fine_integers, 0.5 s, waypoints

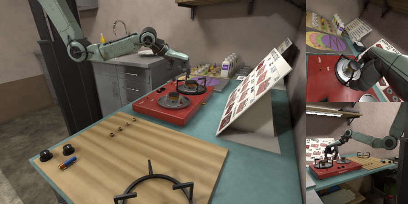R 256 597 133, -2 19 -98, 10 98 19, 36, tips 19 18 148, 19 94 150, 8 52 89, -13 48 80. Base. Camera 1005 258 373, -88 21 -43, 26 97 -4
25647,59750,13305,-1487,-30900,-2944,3587,1941,1811,14842,1926,9399,15006,806,5218,8934,-1334,4813,7975,0,0,0

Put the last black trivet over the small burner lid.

32753,55533,15215,-5096,-30811,-2856,3696,1949,1720,14842,1925,9447,15007,807,5220,8947,-1336,4815,7915,-7,-3,4
